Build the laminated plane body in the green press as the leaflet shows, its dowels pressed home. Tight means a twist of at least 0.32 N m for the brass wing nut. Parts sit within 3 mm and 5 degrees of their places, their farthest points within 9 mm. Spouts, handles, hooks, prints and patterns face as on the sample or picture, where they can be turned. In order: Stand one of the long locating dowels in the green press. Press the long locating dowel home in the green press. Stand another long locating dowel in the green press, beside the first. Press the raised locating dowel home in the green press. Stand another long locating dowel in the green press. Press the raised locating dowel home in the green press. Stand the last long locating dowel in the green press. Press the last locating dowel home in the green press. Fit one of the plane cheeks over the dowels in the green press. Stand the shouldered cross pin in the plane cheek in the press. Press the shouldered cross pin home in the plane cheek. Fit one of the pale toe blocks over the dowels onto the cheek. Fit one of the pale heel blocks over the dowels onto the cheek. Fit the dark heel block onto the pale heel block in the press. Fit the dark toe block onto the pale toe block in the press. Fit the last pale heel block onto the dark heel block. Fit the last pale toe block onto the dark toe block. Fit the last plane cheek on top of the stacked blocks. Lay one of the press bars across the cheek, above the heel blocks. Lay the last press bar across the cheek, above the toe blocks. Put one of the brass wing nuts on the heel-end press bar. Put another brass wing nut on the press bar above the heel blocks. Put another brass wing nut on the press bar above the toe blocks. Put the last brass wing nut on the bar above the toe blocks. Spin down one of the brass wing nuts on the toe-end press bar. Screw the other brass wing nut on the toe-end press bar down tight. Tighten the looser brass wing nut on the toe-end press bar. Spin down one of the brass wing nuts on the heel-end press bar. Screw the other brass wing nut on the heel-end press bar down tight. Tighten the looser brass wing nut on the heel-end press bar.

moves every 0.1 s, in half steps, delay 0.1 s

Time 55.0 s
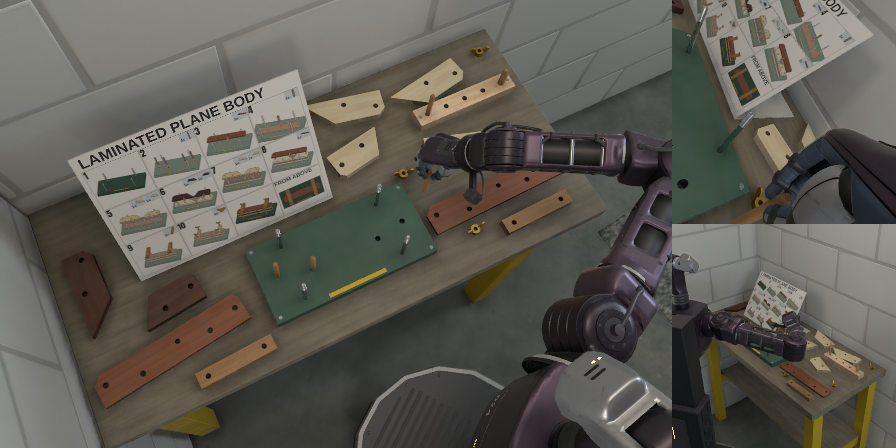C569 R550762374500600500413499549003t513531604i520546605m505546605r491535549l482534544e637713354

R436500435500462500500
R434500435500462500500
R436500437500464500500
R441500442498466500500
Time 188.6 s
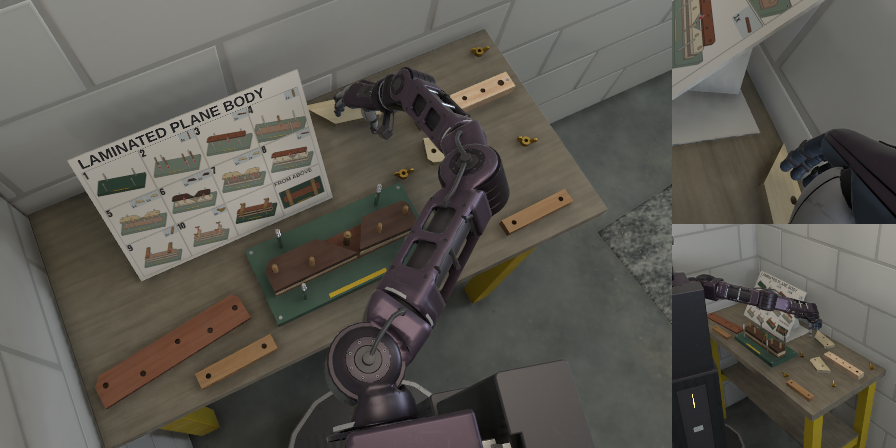C569 R517774412500600500417500555069t512499605i518580606m504580605r489580602l476581589e556701344

R492510529502540500500e477496514
R494508526502540500500e475496516
R494508526500542500500e471494515
R492508529500542498500
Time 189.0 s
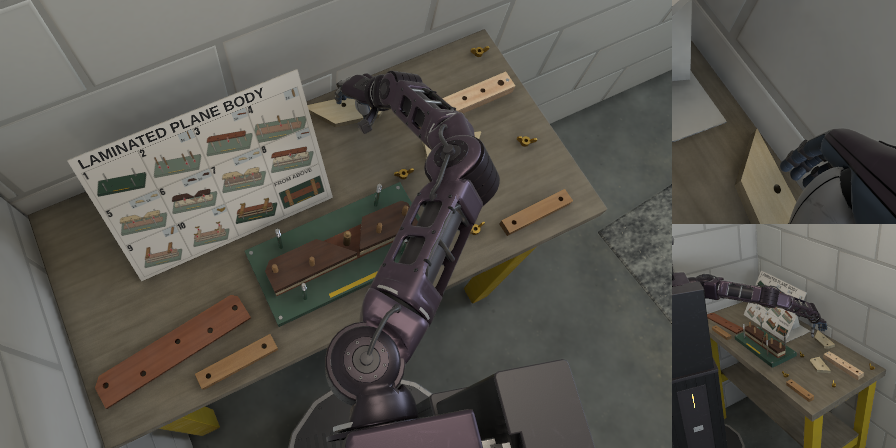C569 R516776419500600500436500577069t512499605i518580606m504580605r489580602l476581589e551699346

R492510529501542498500
R492510529502542500500
R492508527500540500500
R495506522500532500500
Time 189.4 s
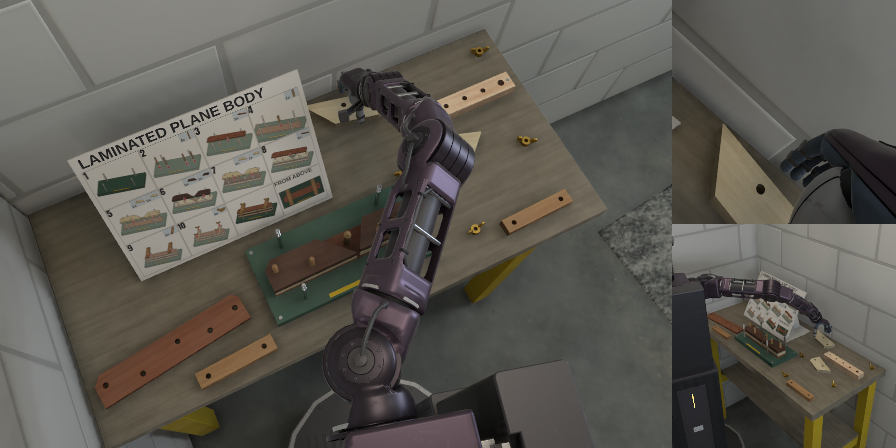C569 R515778425500600500461500592069t512499605i518580606m504580605r489580602l476581589e541696351

R495504515502524500500
R497502507502514500500
hold
hold
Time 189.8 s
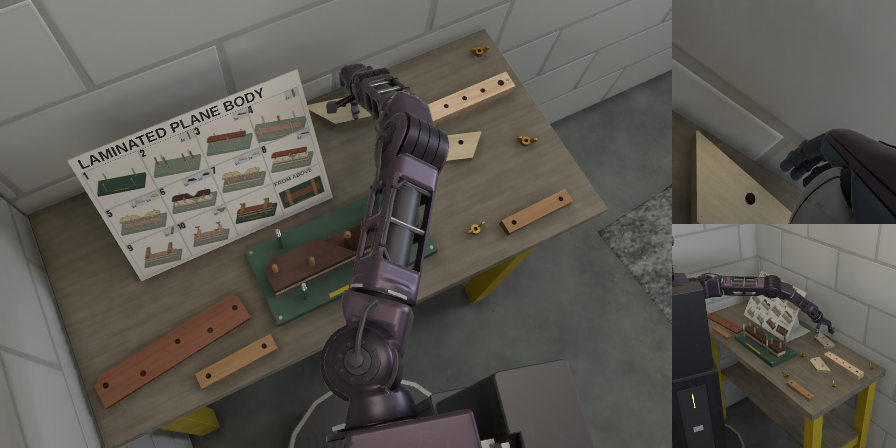C569 R514780428500600500475500597069t512499605i518580606m504580605r489580602l476581589e533695353

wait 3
R497498495
Re511506495
R499496494
hold
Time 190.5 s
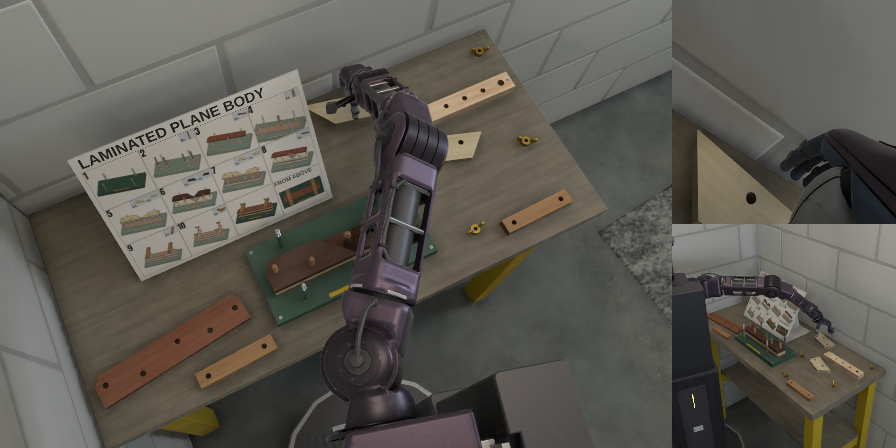C569 R514780428500600500475500597069t512499605i518580606m504580605r489580602l476581589e532695353

hold
hold
R498514499
R498530499e509548496
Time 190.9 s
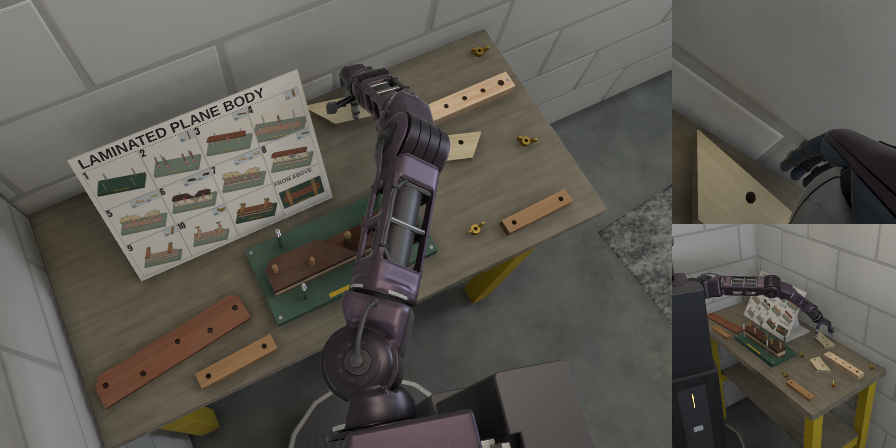C569 R514779428500600500475500597069t512499605i518580606m504580605r489580602l476581589e533695353

R498540499e517566492
R501538498500502500500e516566490
R501534496e510560489
R499526496e502548491
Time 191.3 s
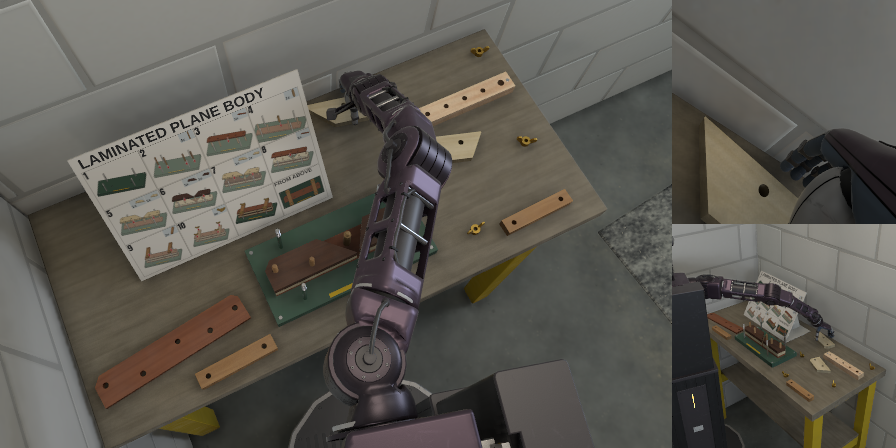C569 R514787428500600500475500597069t512499605i518580606m504580605r489580602l476581589e535705352

R497514497e499530494
R499504496
hold
Rt500503500i500496500m500495501r500496500l500491502
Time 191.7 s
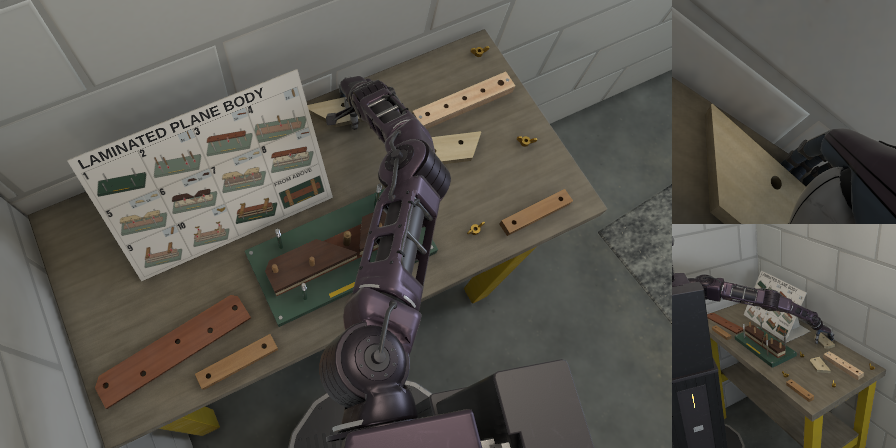C569 R514791428500600500476500597069t512499605i518580606m504580605r489580602l476581589e536711351

Rm500495501l500488502
Ri500496500m500495500r500496500
Rt500502500i500496500m500495500r500495500l500492501
Rt500502500i500496500m500495500l500493500
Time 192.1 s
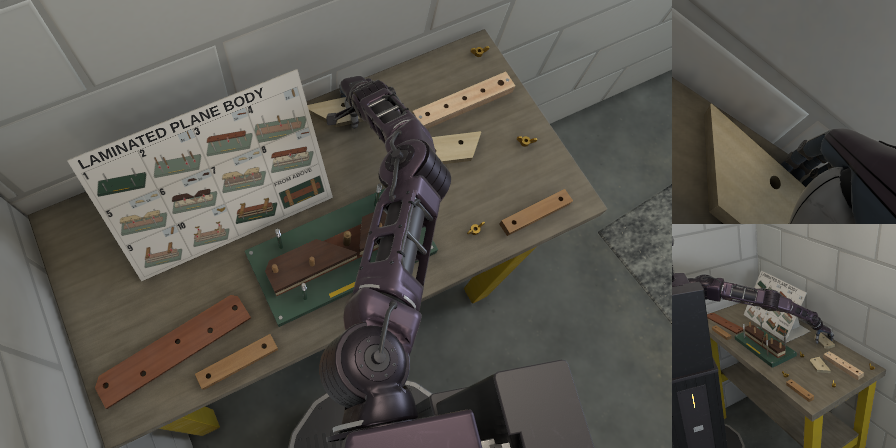C569 R515791429500600500475500597062t512501605i518576606m504576606r489576602l476570591e536711351

Ri500496500m500495500r500495500l500493500
Rt500502500i500496500m500495500r500495500l501494500
Rt500498500i500496500m500495500r500495500l501500500
Ri500496500m500495500r500495500
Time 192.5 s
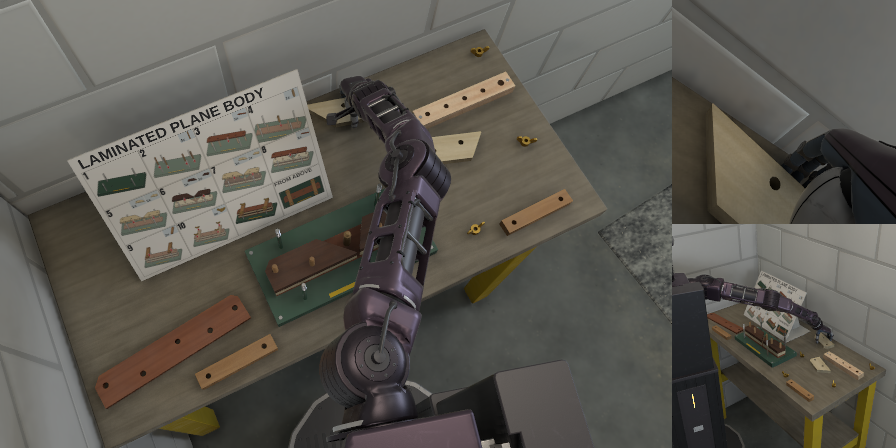C569 R515791429500600500475500597057t513502605i518572606m504571605r489571602l476564591e536711351

Ri500500499m499500500r501500500l500504500
Rt500512500i500497499m500499499r500499500
Rt501524499i500491499m500497499r500498500
Rt502530497i500487499m500494499r500496499
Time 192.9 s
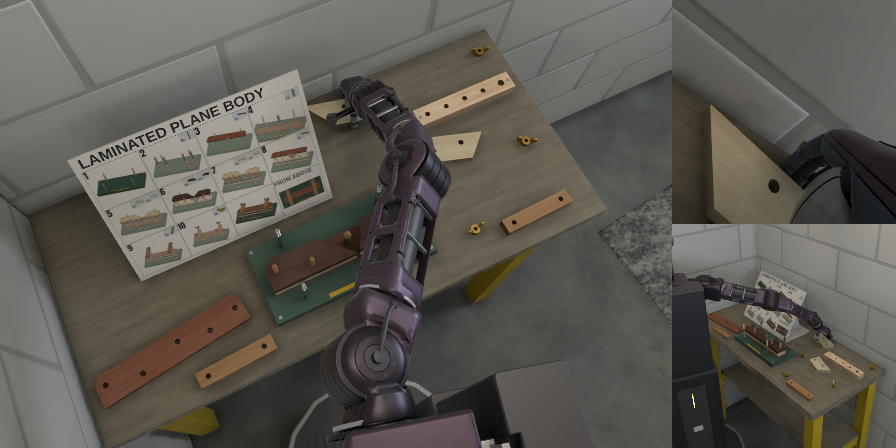C569 R515791428500600500475500597057t513500605i518570605m503569605r490569602l477566592e536711351

Rt501527497i500486499m500493499l500499500
Rt501527496i499484498m500491498r501495499l500498500
Rt500527497
Rl501498500
Ri500484498
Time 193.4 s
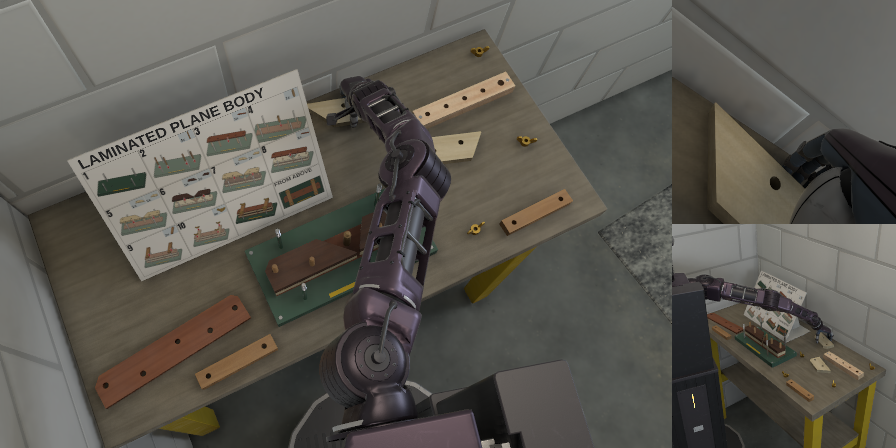C569 R515791428500600500475500597053t514504605i517569605m503569605r490569602l476566591e536711351

R499488494
R501468494500498500500
R505456486500490500500e536476494
R513456476500476500500e554484483
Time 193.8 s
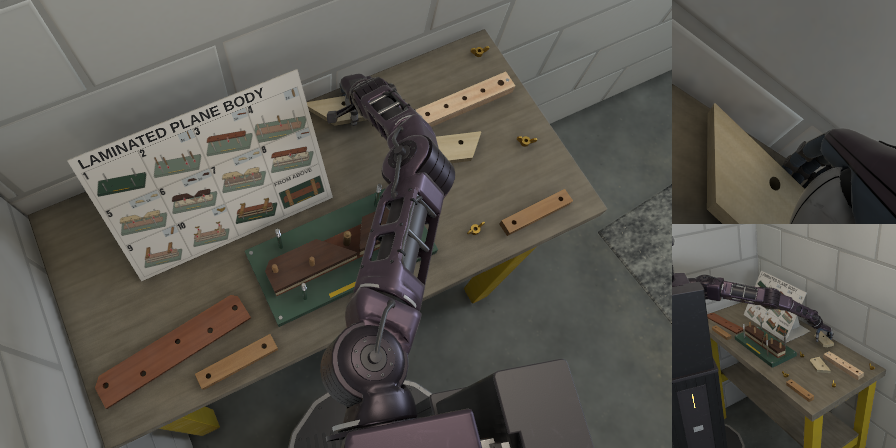C569 R515787428500600500474500597053t514503605i517569605m503569605r490569602l477565591e537708351

R520458471500466500500t499528497m500492499l499499500e563496473
R523460466500460500500
R523464466500458500500
R521466466500458500500m501492499l500501500
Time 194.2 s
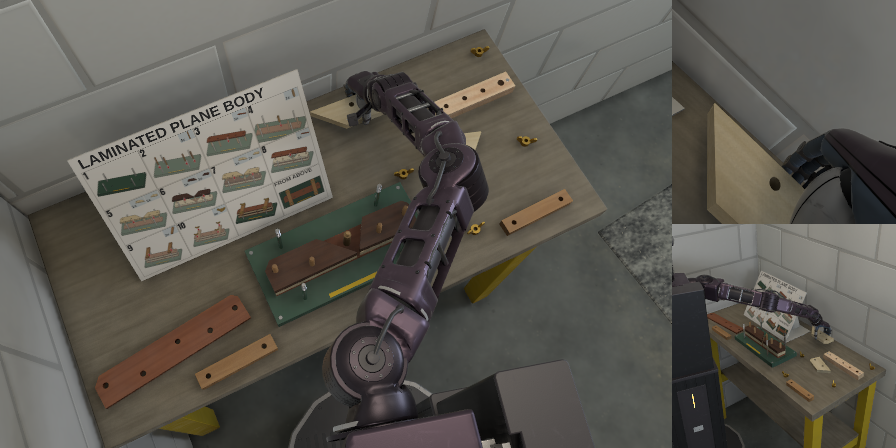C569 R519779423500600500452500588053t513503605i517569605m503569605r490569602l476565591e549706347

R521466466500460500500
R523466466500460500500
R523466466500460500500e526504480
R523468466500458500500e518502488
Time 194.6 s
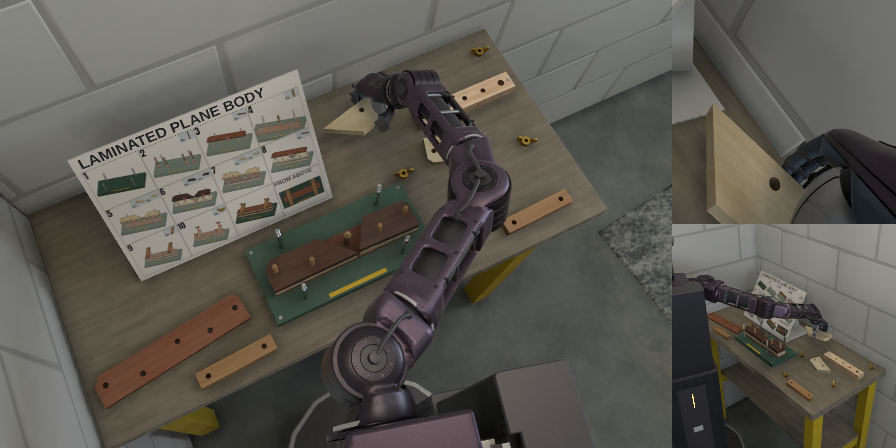C569 R525772416500600500427500568053t513503605i518569605m504569605r490569602l477566591e560708340

R519468467500458500500e514498489
R513468466500460500500
R503466462500460500500
R495466460500460500500
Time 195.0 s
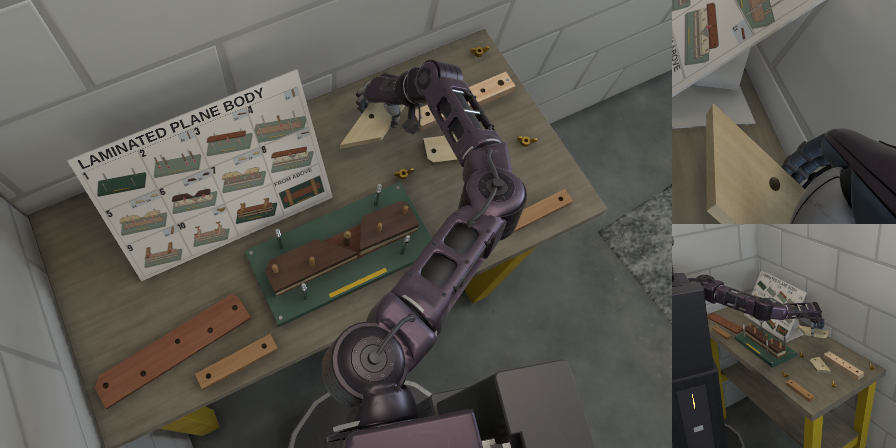C569 R528766410500600500412500547053t513503605i518569605m504569605r490569602l477566591e563708338

R486466458498460500500t499528496i500485498l500499500
R480466457498460499500
R478468458500460500500
R478470458500460500500e500482502
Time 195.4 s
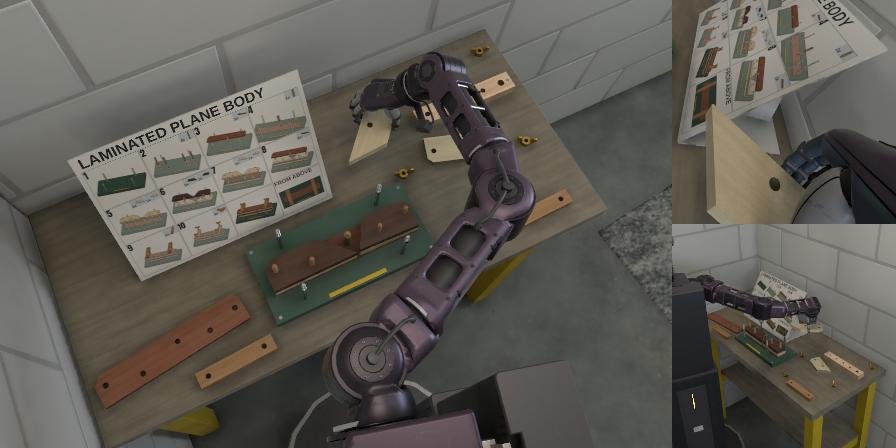C569 R524759401500600500401500517053t513503605i518569605m504569605r490569602l477565591e565705336

R478472458500460500500e497470507
R478476458500460500500e496460507
R477478456500460500500e494456510
R478480458500460500500
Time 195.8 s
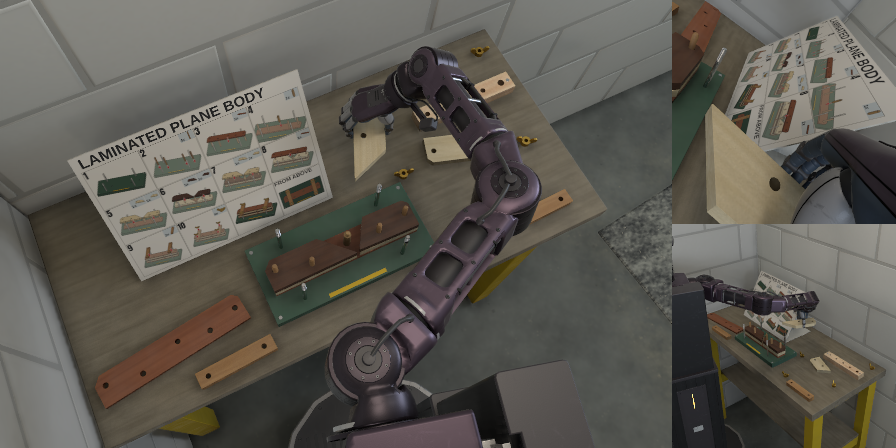C569 R521754394500600501400500492053t512503605i518569605m504569605r490569602l477565591e565699337

R478480458498460500500
R478480458498460500500
R478482458500460500500e480444513
R478486458500460500500e477436514
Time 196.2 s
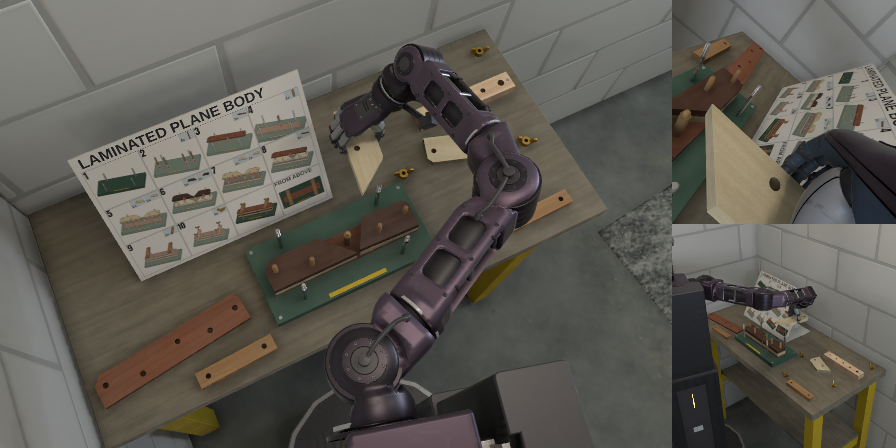C569 R517751386500600500407500464053t512503605i518569605m504569605r490569602l477565591e565695337

R478492458500460498500e476452512
R475496456500460500500t501528497r500495500l499500500e482480510
R478500458500460500500e480480511
R480504457500460500500e478480511
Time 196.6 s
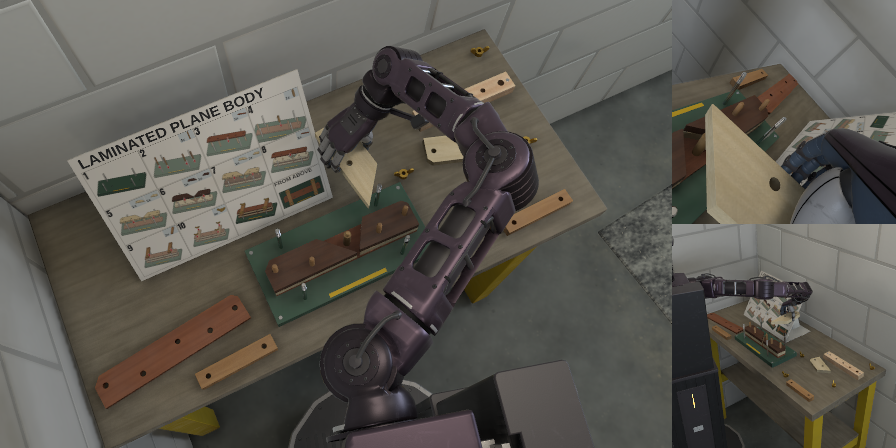C569 R512749376500600501423500436053t513503605i518569605m504569605r490569602l476565591e560683340

R480506457500460500500e473476515
R477508456500460500500l501500500e473480515
R478508458500460500500e477492514
R478508458500460500500e472486513
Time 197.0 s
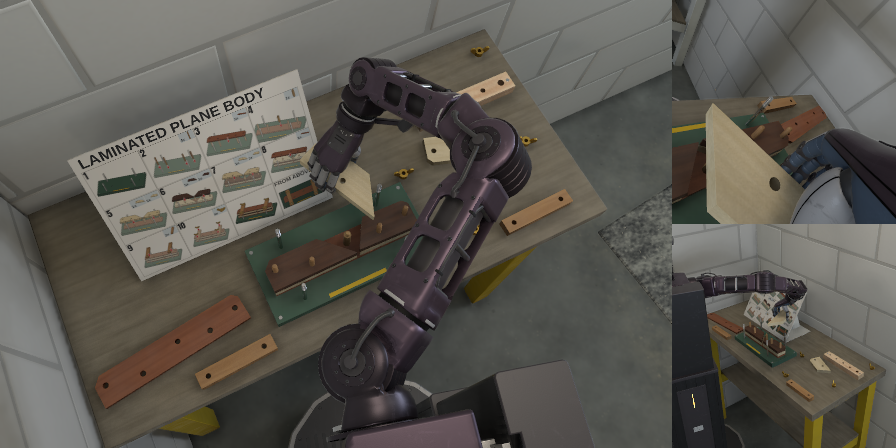C569 R508751369500600501442501419053t513503605i518569605m504569605r490569602l476565591e556679342

R478506458500462500500e468482514
R477506456500460500500e467488516
R478508458500460500500e468490514
R478508458500460500500e462486515
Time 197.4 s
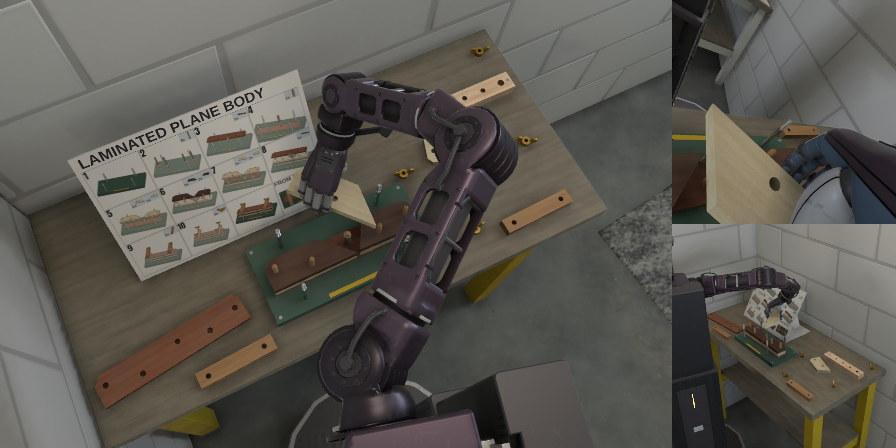C569 R504753361500600501467501406053t513503605i518569605m504569605r490569602l477565591e551676344

R478508458500460500500e464486513
R478506458500460500500
R478506458500460500500e464494513
R478508458500460498500e456486512
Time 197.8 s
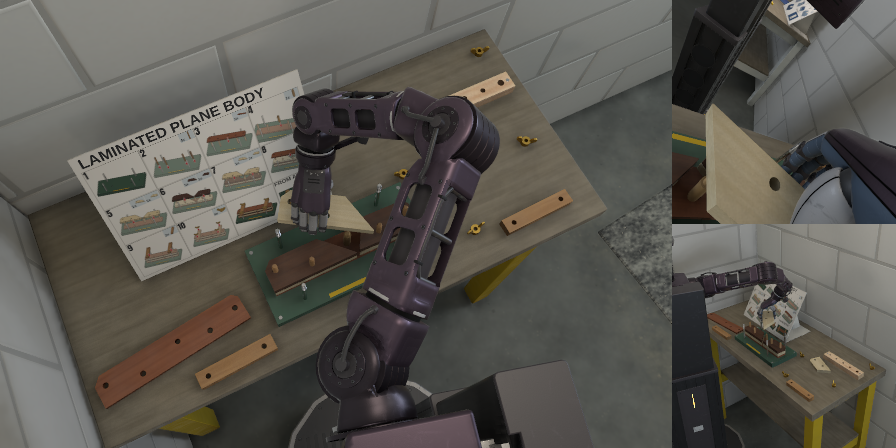C569 R500754353500600501495501400053t513503605i518569605m504569605r490569602l477565591e544674346

R477512456500460498500e456494514
R477514456498460500500e462502513
R478518458498462500500e464510514
R480522457500462500500
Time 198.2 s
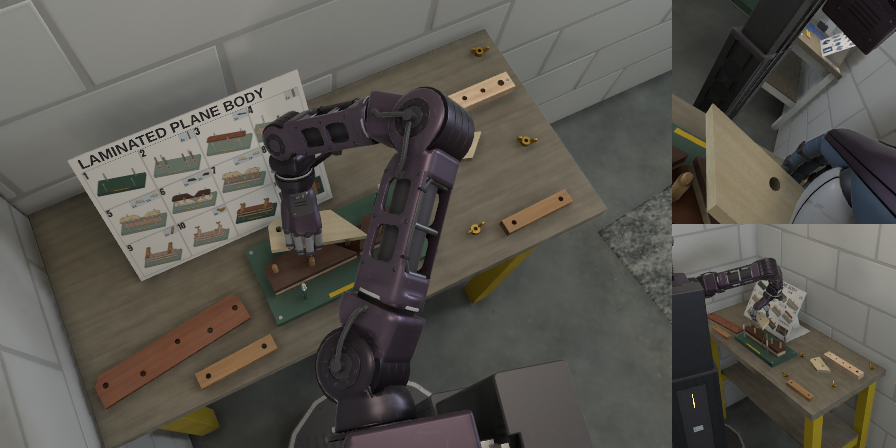C569 R495757345500600500523500403053t513503605i518569605m504569605r490569602l477565591e536672349

R484526465500466500500
R488526474500476500500
R492520485500488500500
R497510495
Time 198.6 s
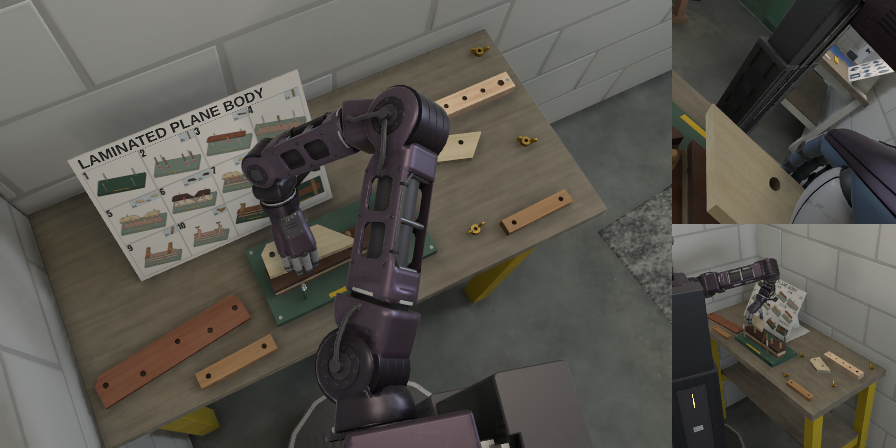C569 R492763339500600500543500410053t513503605i518569605m504569605r490569602l477565591e529675352

hold
R500498498
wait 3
R500500500
hold
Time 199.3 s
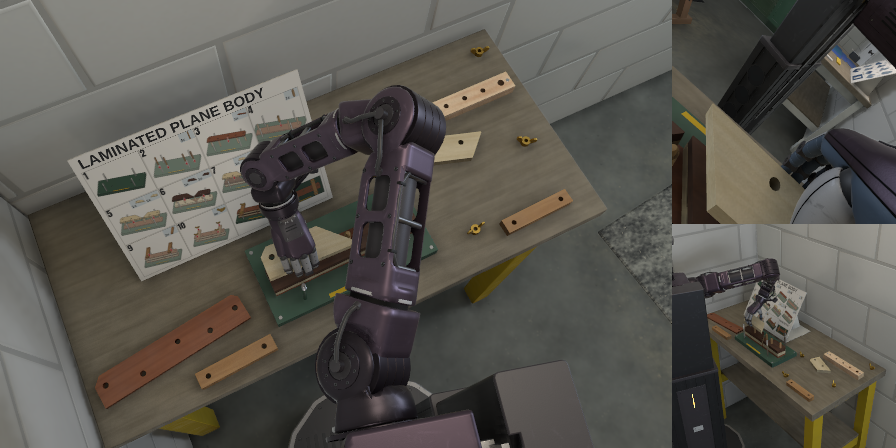C569 R492763338500600500544500410053t513503605i518569605m504569605r490569602l477565591e528676352

Rt502528497i499485498l500499500
hold
hold
R499500496500498500500
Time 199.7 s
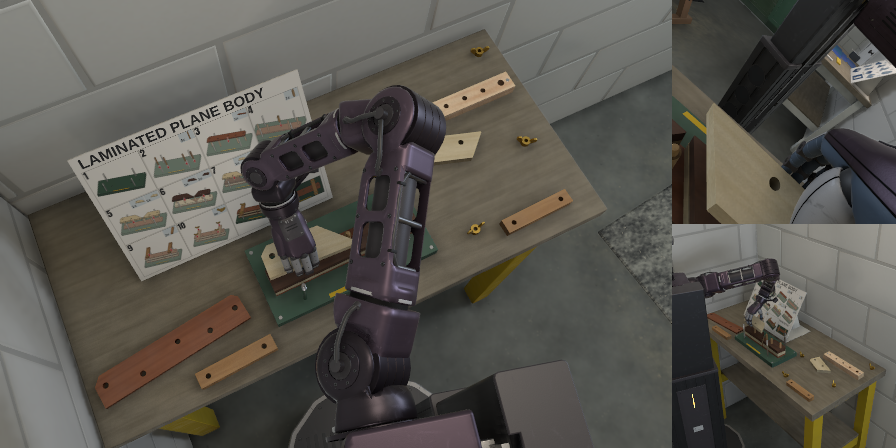C569 R492764339500600500543500410053t514503605i518569605m504569605r490568602l477565591e528676352

R501504494500494500500
R500506492500492500500
R500508490500492498500
R500508490500494498500
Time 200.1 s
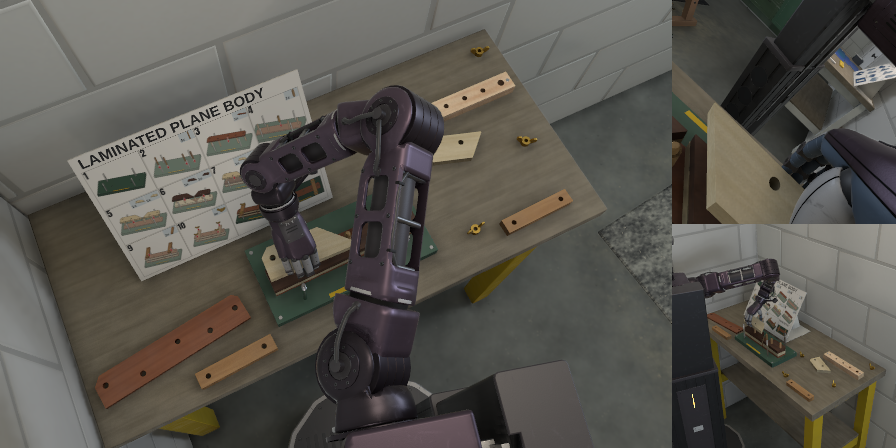C569 R492764338500600500546500411053t514503605i517569605m504569605r490568602l477565591e527677352

R501508494t499528497
R499510496
R500510498500502500500
R500510500
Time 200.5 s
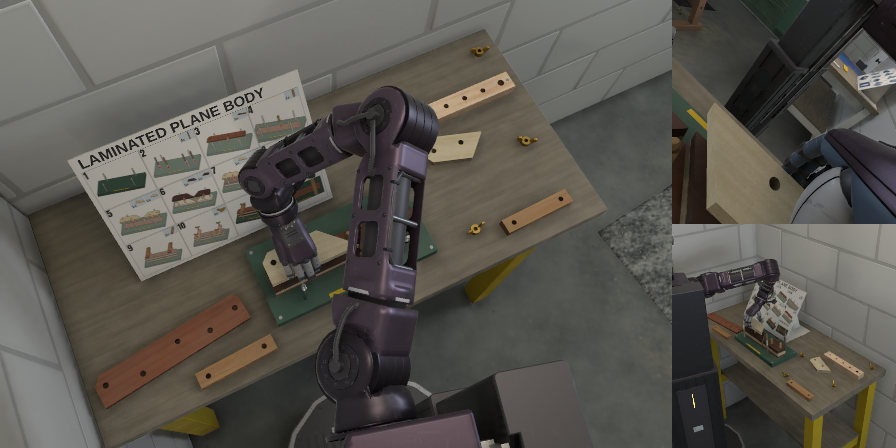C569 R493766337501600499549499413053t514503605i517569605m504569605r490568602l477565591e526678353

R500510500
R500506500502502500500
hold
hold
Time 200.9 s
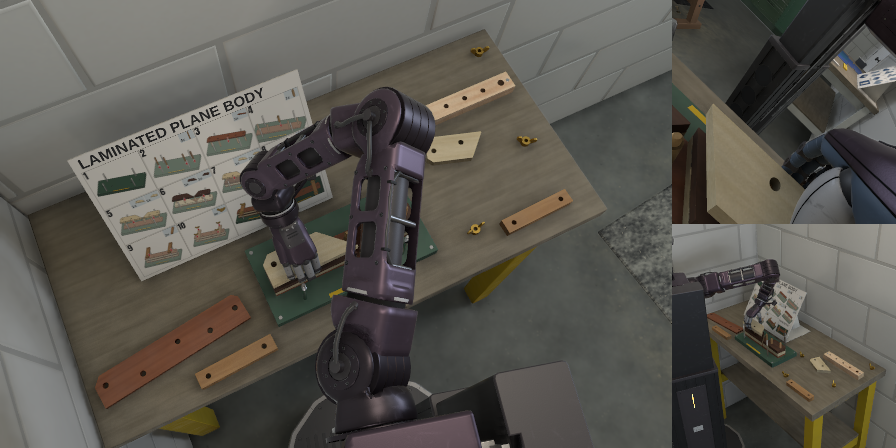C569 R493768337501600499548499412053t513503605i517569605m504569605r490569602l477565591e525678353

R500500498t501526498i500487499m500493499r500496499
Rt500512500i500494500m500497500r500498500
Rt500499500i500501500m500501500r500501500l500501500
Rt500497500i500503500m500503500r500503500l500503500
Rt500496500i500504500m500505500r500505500l500504500
Rt500495500i500509500m500509500r500509500l500514499
Rt500498500i500507500m500507500
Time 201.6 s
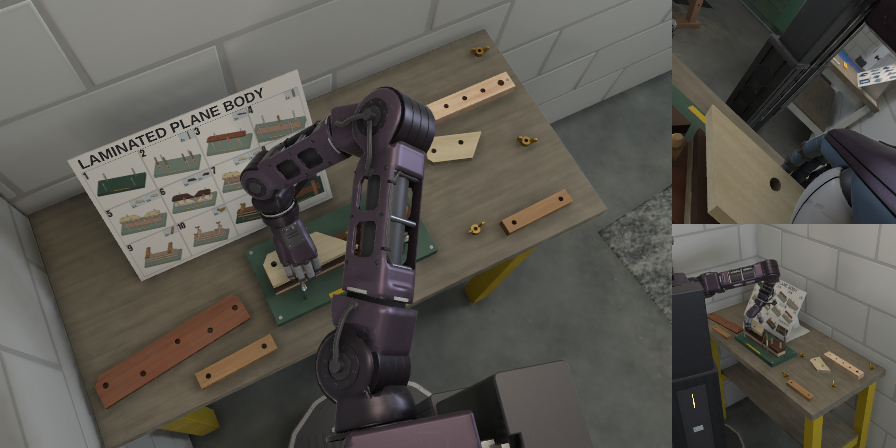C569 R493768337501600500547499412061t512499605i518573605m504573606r489573602l477568591e525678353

Rt500502500i500504500
Rr500504499
R499492496r500504499
R499482496t500501500
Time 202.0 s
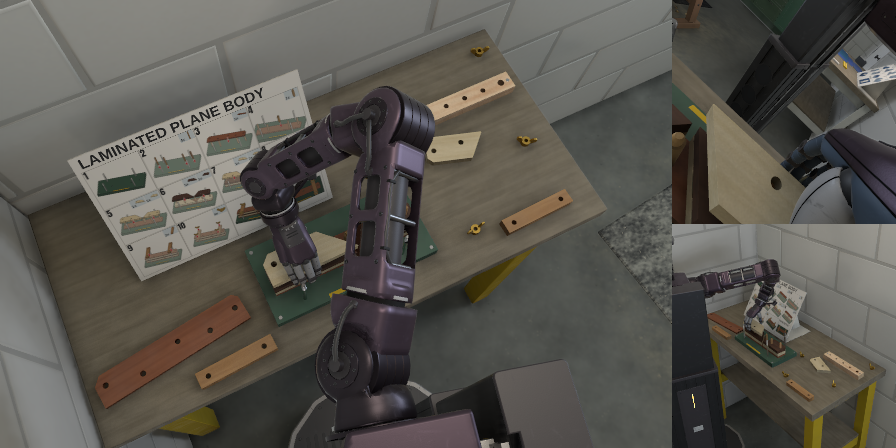C569 R493768338501600500547499412066t512500605i518578605m504579606r490576603l477579590e525678353

R499476496r500505499
R499478496t500502500i500498500m500498500r500501499l500498501
R490486492t500504500m500499499r500498500
R476494487500502500500t501513500i500494500m500497499r500494500l500497501
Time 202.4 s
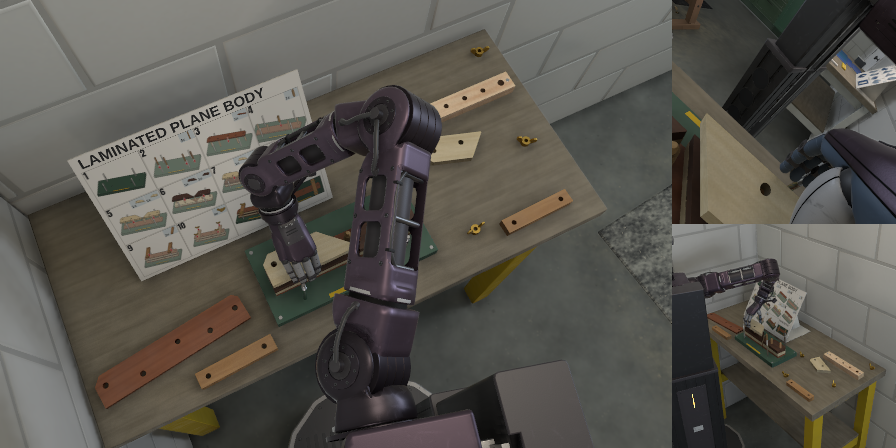C569 R493764337501600500547500412064t512501605i518577605m504578606r490579602l477578591e527677352

R459498481500504502500t500501500i500499500m500499500r500498500l500497501
R447500477500506502500t500505500i500493500m500493500r500493500l500495500
R452500478t500503500i500496500m500489501l500495500
R463500482502502500500t500503500m500490500l500496500
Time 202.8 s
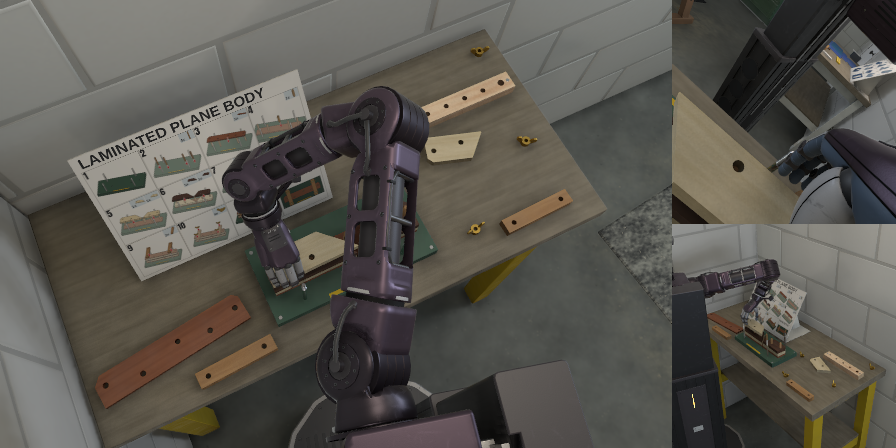C569 R484764334500600500545500411053t513507605i518572605m504574605r490573602l477572592e523679353

R479498489502502501500t500503500i500495500m500495500r500495500l500496500
Rt500503500m500498500
Rt500501500i500499500
R500500498t500509499i500496500m500496500r500497500l500498500
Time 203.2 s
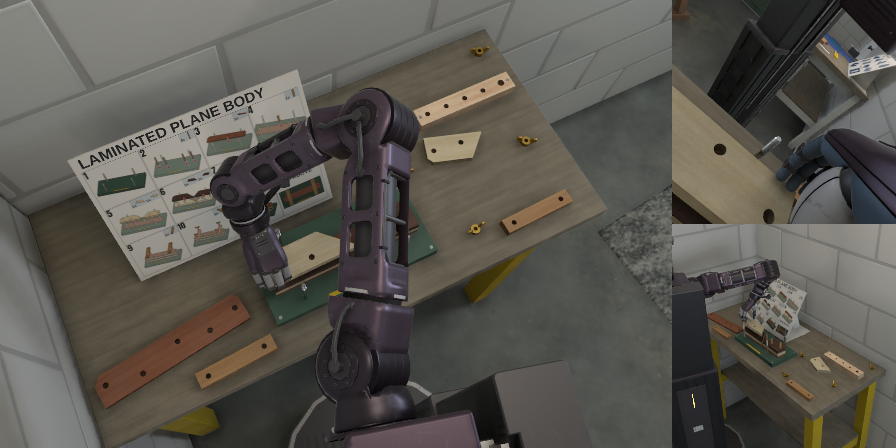C569 R481764332500600501544501410042t513512605i518567605m504566605r490567602l477568592e520680354

Rt500500499i500499500m500499500
Rt500510498i500493499m500497499
Rt500499500i500498500m499500500
Ri500499500
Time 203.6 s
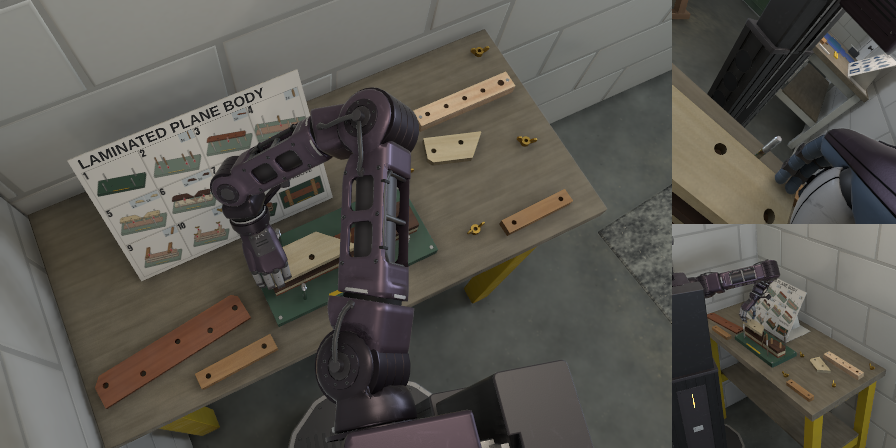C569 R481764332500600501544501410034t513517604i517563605m504563605r490565602l477566592e520680354

R500514498t500497501m500501500
R500534500
R498544500
R498546500
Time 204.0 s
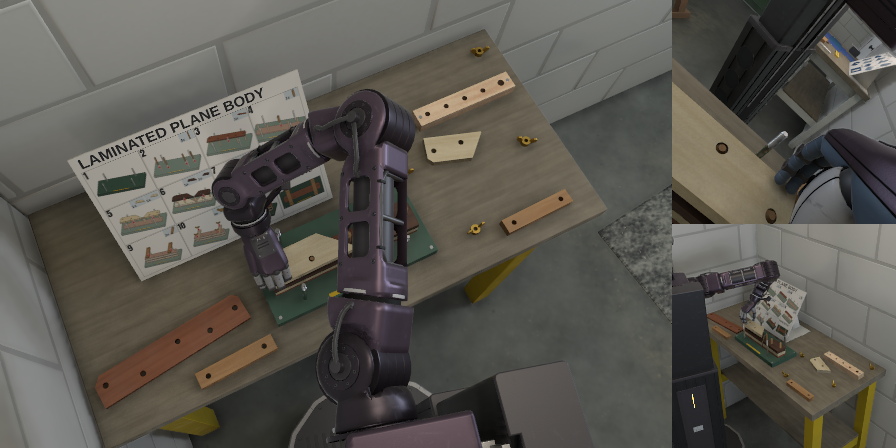C569 R481768332500600501544501410036t513515604i517563605m504564605r490565602l477566592e519682354

R498534500
Rt499500500
R499524502i500501501m500500501
hold
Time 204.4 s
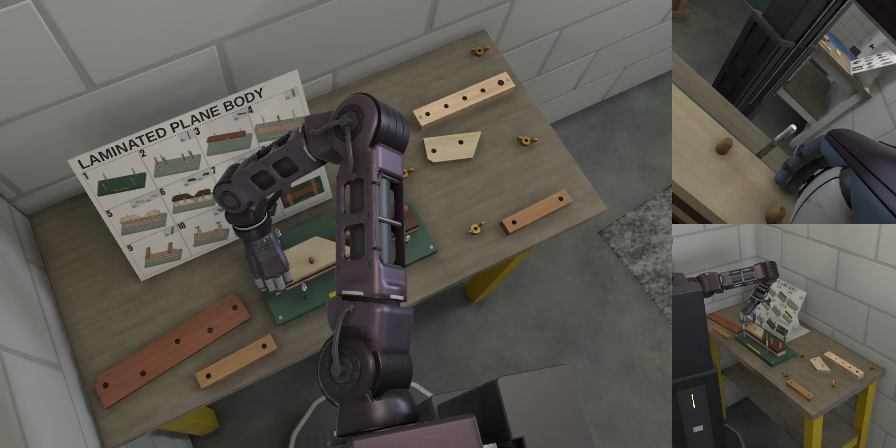C569 R481770332500600501544501410036t513514604i517563605m504563604r490565602l477566592e516683355

Rt499501500i500502501m500501501
R499518502t499498500i500505501m500504501r500502500l500502500
R499498502i501506501m500505501
R499474502500502500500t500491501i501514501m500512501r500509500l500508500
R499444502500510500500t500491500i501515500m500513500l500508500
R501424504500522500500i500507500m500507500r500507500l500505500
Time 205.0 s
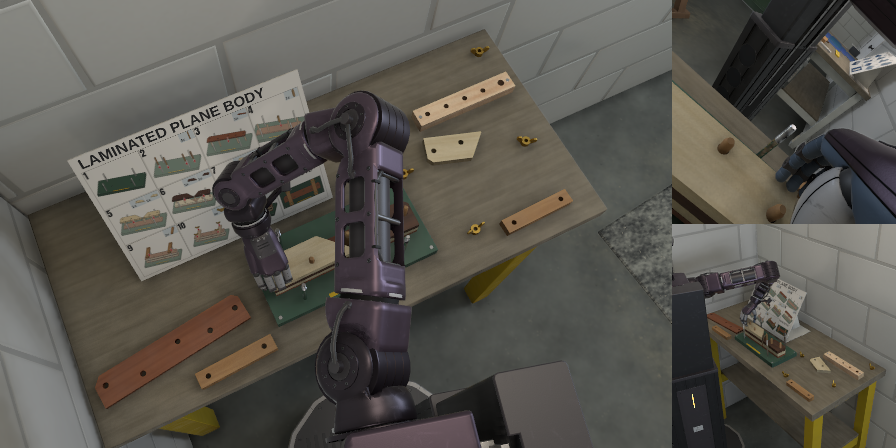C569 R480769333500600500543500410044t512511604i518569606m503568606r490567602l477570592e518682354

R502430510500530500500t500491500i499506500m500507500r500509500l500507498
R501448514500536500500m500504500
R500470516500538500500i500502500
R500486516500540500500
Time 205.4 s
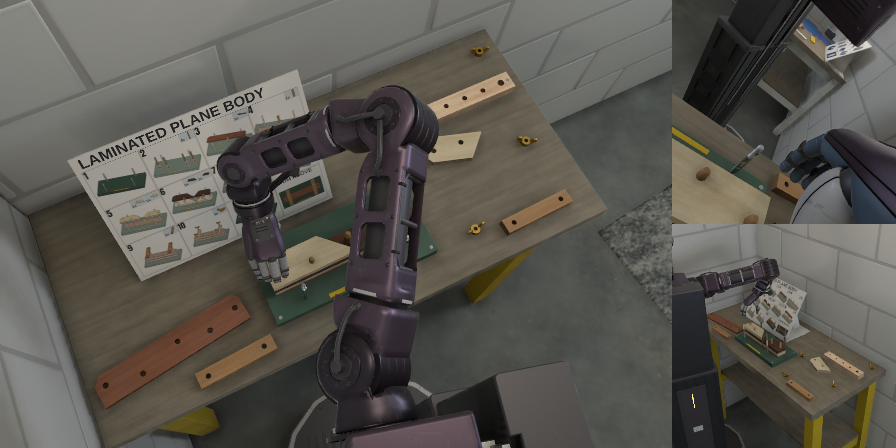C569 R481755335500600500525500403066t512500605i518580606m503579606r490579602l477578591e527676352

R500496516500540500500
R500498516502540500500
R500500516502540500500
R499500515500538500500
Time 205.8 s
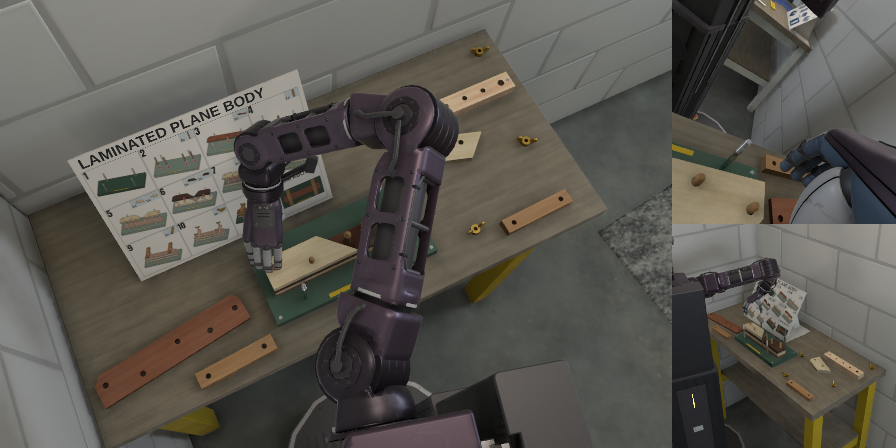C569 R481753339500600500497500400069t512499605i518579606m503580605r490580602l477579590e532674350

R499502515500538500500
R501502514500538500500
R502500516500538500500
R499500515500538500500
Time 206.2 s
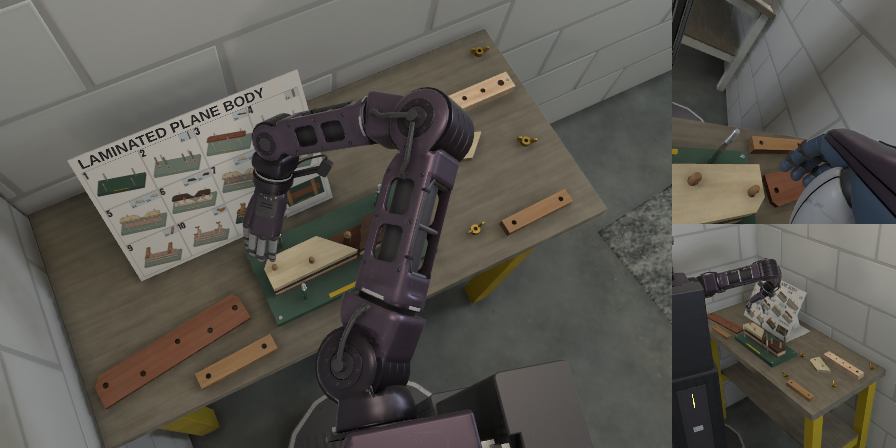C569 R481754343501600500470501405069t512499605i518579606m503580605r490580602l477579590e537673349

R499500515500538500500e527504492
R499500515500540500500e531510491
R500500516500540500500e529508491
R500500516502540500500e527510492
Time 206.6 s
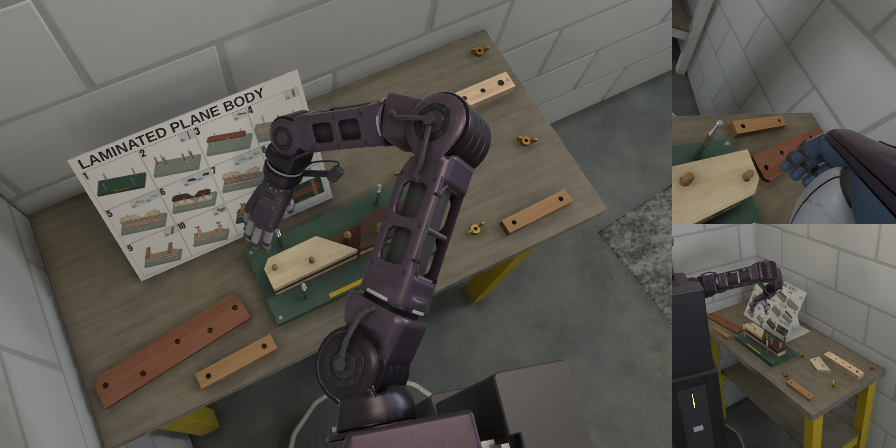C569 R481754346501600500445500417069t512499605i518579606m503580605r490580602l477579590e542673347

R499500515502538500500e528506489
R499502515500538500500
R499500515500538500500
R499500515500536500500
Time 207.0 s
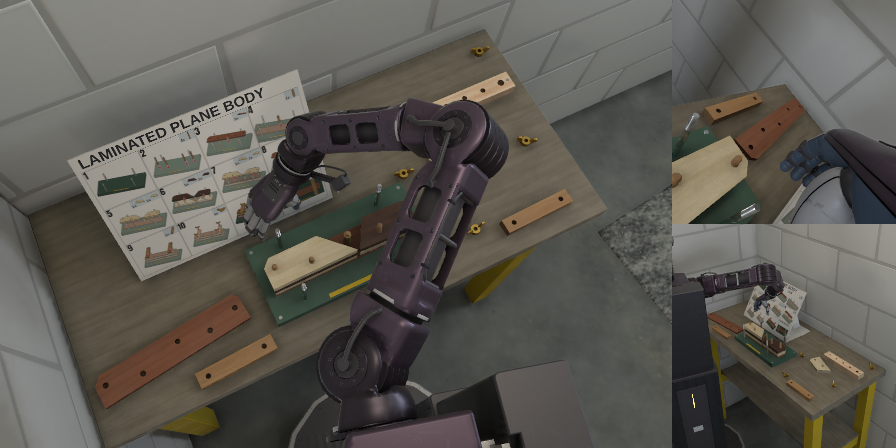C569 R482754350501600500424501435069t512499605i518579606m503580605r490580602l477579590e548674345

R498500511500530500500
R499500506500522500500
R499500502502512500500
hold
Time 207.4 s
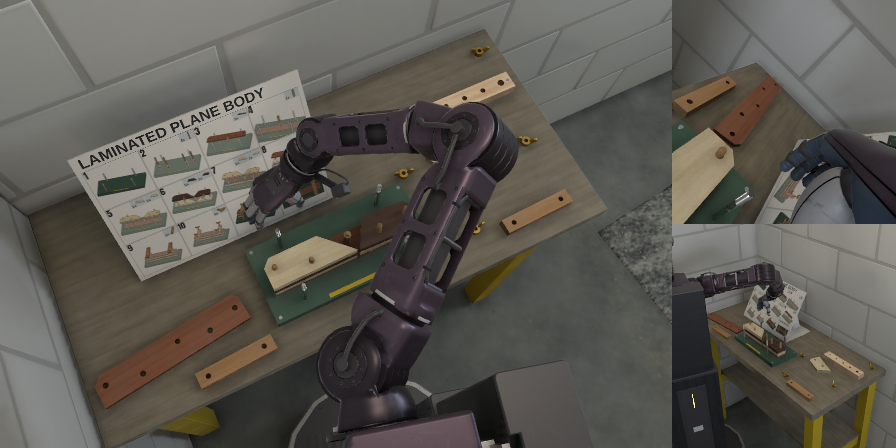C569 R482754353501600499412500453069t512499605i518579606m503580605r490580602l477579590e550672343

hold
hold
B495498494
B485493481
